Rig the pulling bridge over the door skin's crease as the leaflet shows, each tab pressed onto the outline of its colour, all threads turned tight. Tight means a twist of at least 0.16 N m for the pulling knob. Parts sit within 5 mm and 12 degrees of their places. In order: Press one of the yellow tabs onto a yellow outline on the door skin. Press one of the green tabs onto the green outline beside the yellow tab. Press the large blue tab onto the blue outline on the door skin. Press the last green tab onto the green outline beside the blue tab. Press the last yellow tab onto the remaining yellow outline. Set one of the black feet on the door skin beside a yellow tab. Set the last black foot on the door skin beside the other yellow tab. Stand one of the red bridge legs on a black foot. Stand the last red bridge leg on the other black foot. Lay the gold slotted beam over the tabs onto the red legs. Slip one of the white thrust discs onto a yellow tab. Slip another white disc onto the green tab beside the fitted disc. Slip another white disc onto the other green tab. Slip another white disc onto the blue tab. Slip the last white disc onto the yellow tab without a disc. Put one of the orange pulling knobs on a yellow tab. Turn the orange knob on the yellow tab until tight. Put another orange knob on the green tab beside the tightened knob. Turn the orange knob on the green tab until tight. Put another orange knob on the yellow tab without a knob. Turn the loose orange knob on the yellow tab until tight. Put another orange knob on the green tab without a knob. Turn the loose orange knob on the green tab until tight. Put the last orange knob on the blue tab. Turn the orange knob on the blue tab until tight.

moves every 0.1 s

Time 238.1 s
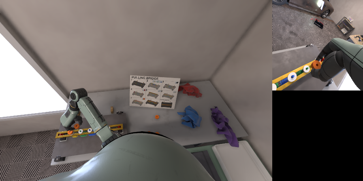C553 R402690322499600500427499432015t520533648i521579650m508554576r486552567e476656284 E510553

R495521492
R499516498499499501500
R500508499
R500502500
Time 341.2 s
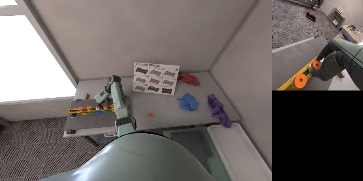C553 R439704370497600501410497456014t520533649i520578650m508554576r486552567e489648306 E510553

R501500500500524500500
R501500500500532501500
R500500500500538501500
R500500500501540500500
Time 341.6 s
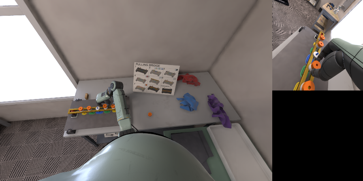C553 R440704370498600502400498506014t519533649i520579650m508554576r486552567e494657292 E510553

R500500500501538500500
R500500500501536501500
R500500500501534501500
R500500500501532501500
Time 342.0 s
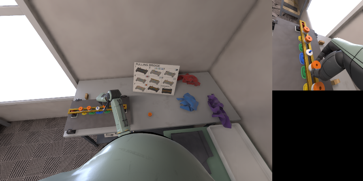C553 R440704370499600503418497558014t519533649i520579650m508554576r486552567e496663277 E510553

R500501500501530500500
R500500500501529500500
R500500500500530500500
R500500500500529500500
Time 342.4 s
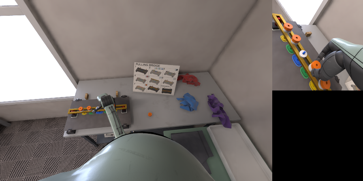C553 R440704370500600503453497588014t519533649i520579650m508554576r486552567e496665269 E510553

R500500500501529500500
R500500500501529500500
R500500500500529500500
R499501500500530500500
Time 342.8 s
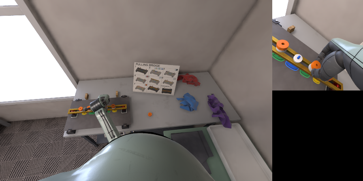C553 R440704370501600503496497600014t519533649i520579650m508554576r486552567e493665268 E510553

R499501500500531499500
R500500500500532499500
R500500500500535500500
R499501500500537500500
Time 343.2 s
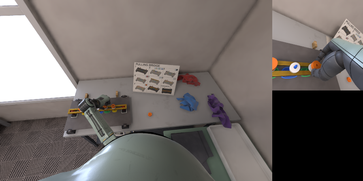C553 R440704370502600502540497592014t519533649i520579650m508554576r486552567e485662274 E510553

R499501501500538499500
R500500501499540499500
R500500500499542500500t504518495i503483495
R500500501499537500500t502509498i501492498
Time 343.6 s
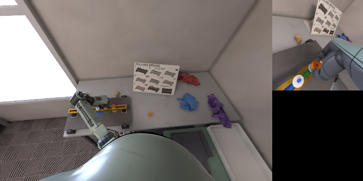C553 R440704370503600501586497551014t519533649i520579650m508554576r486552567e471654286 E510553

R500500501499528499500t499500500i500499500
R500500500499517499500t500499500i500501500
R500500500499507500500
Rt501499500i500501500
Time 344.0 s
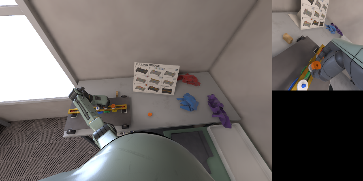C553 R440704370504600500597496524017t518531649i520581650m508554576r486552567e465647294 E510553

Rt501499500
Rt501495500i499504500
hold
Rt500497500m500499503r500499502
R500500500500496501500m500499507r500497507
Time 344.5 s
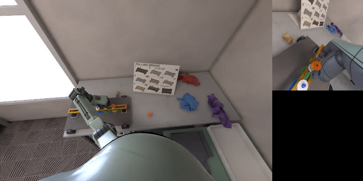C553 R440704370504600499597497525024t519526649i520584650m508554576r487552567e465647294 E510553

R501500499500486503500t501500500r500497508
R502500498501476503500m500500507r500498508
R502500498501467502500t501501500m500501504r500499506
R501500499500461501500m500501504
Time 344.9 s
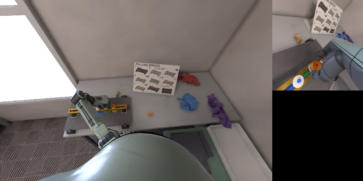C553 R440704370500600500583500556023t519527649i520585650m508553585r487549577e473655285 E510553

R500500500500460500500m500500503r500500502
R500500500501461500500r500500501
R501501500501462501500m500500502
R501500500500464501500m500500502
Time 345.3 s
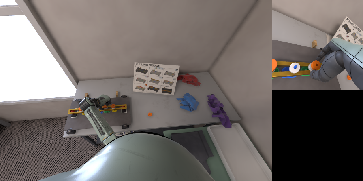C553 R440704370500600500536500593023t520527649i520585650m508553588r487548579e486662273 E510553

R501500501500466501500
R500500501501467501500
R500501500501468501500
R500500500500469501500
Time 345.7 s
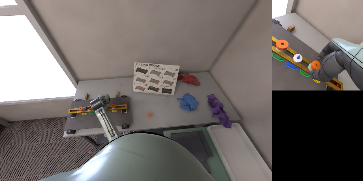C553 R440704370501600500485500599023t520527649i520585650m508553589r487548579e493665269 E510553

R500500500500470501500
R500500501500470501500
R500500501500470501500
R500500501500470501500
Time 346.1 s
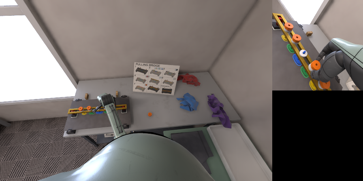C553 R440704370500600501442499581023t520527649i520585650m508553589r487548579e495664271 E510553

R500501501499469500500
R500500501499468500500
R500499501499467501500
R500500501499465500500
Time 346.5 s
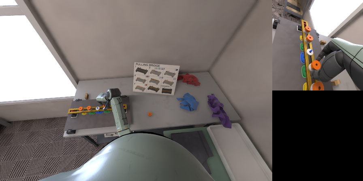C553 R440704370500600501413500549023t520527649i520585650m508553589r487548579e495662280 E510553

R499500500499463500500
R499500500499461500500
R500499501499460500500
R500499501499459500500i500499500
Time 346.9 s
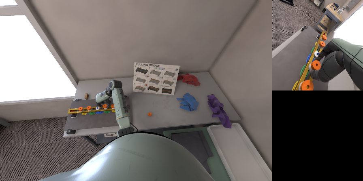C553 R440704370500600502401500485023t520527649i520585650m508553589r487548579e492654297 E510553

R500499500498465500500t500502500i500497500
R500499500498474500500t500501500i500499500
R500499499499485500500t500503500i501496500
Rt500504500i501494500
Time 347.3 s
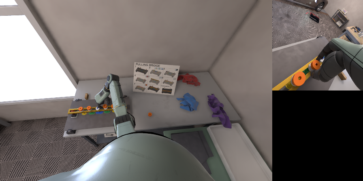C553 R440704370499600501415500447020t520529649i520583650m508553589r487548579e488646308 E510553

R500499499t500504500
R500499500500500499500t500504500i500499500
Rt500505499i500494498
Rt501512497i502487496m500500496r500500497
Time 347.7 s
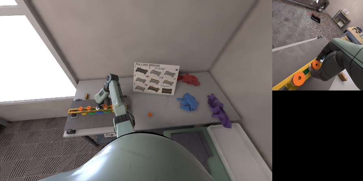C553 R439704370500600501416500447017t520531649i520581650m508553589r487548579e487646309 E510553

Rt501518495i503480494r500500496
hold
R501499500500507500500t502518495i503481495m500500496r500500497
R501499500500518500500t501514496i502484496r500500497
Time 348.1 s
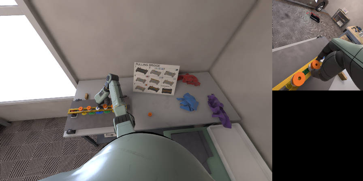C553 R440704370500600500413500450014t519533648i521579650m508553585r487548575e488647307 E510553

R501500499500529500500t501508498i501490498m500500496r500500497
R501500499500537500500m500500496r500501497
R501500500500540501500t502512497i502488497r500501497
R501500500501540501500t503514497i502486496m500500497r500501497
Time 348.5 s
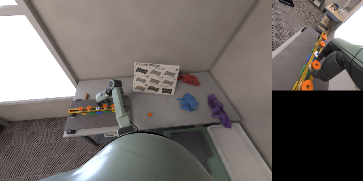C553 R439704370500600500400500493015t518532648i520579650m508553580r487549572e493656293 E510553

R501500499501539500500t503516496i502484495m500500497r500501497
R500500499501536500500t504518496i503481495m500501497
R500500499501534500500t504518495r500501498
R501500499500533500500t504519495r500502499
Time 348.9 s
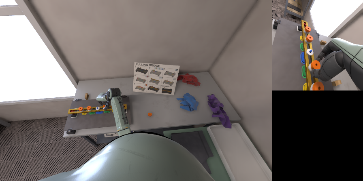C553 R440704370500600500416500554015t519532648i521579650m508554576r487550568e495662278 E510553

R500500499500531500500
R500500499501530499500
R500500499501530499500
R499500499501530500500
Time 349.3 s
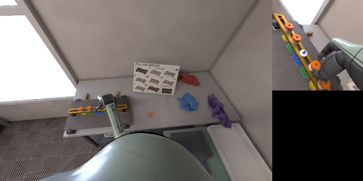C553 R440704370500600500446500584015t519532648i521579650m508554576r487552568e495665270 E510553

R499500499500530500500
R499500499500530499500
R499500500500530499500
R499500500500531499500
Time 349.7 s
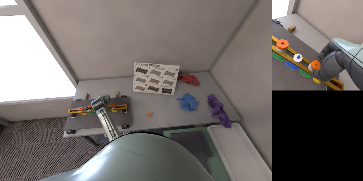C553 R440704370499600500495500600015t518532648i521579650m508554576r487552568e492664269 E510553

R499500499500533499500
R499500500500534499500
R499500500499535499500
R499500500499537499500
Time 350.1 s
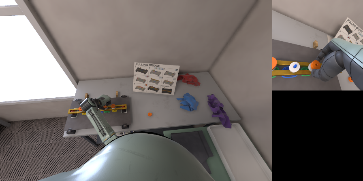C553 R440704370499600501539500592015t518532648i521579650m508554576r487552568e484662275 E510553

R498500500499539499500
R498500500499541499500t505518495
R499500500499541499500t505515497i502485496
R499500500499533499500t502506499i501494499
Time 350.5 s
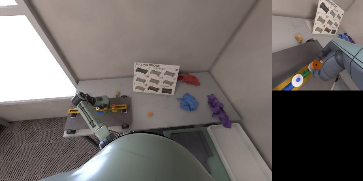C553 R440704370499600501585500553015t519532648i521579650m508554576r487552568e472654287 E510553

R499500501499524500500t499500500i500501500
R499499501499513500500t499500500
Rt501499500i500501500
R500500500499501500500
